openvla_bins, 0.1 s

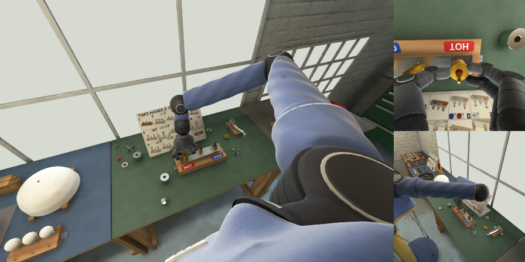R -71 147 904, 0 69 72, -95 21 -21, 30, tips 0 -29 158, 15 24 160, -15 25 160. Base. Camera 845, 0 -70 -71

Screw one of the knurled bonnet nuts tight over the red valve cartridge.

128 128 128 127 153 154 26 128 128 128 128 128 128 128 128 128 128 128 128
